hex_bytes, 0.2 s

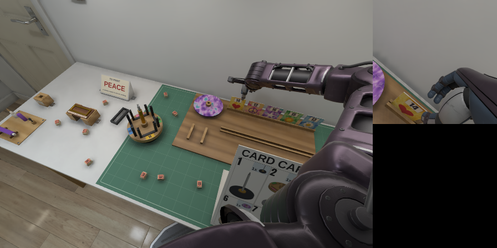R 243 505 521, 0 100 0, 35 0 94, 22, tips 13 22 104, 20 57 105, 5 56 105, -8 34 56, -18 33 50. Base. Head -26 54. Camera 1426, 0 81 59, 100 0 0

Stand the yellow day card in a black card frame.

7FF7FF80B800800800B9F800800800800800800800800800800800800800800800800800800800800
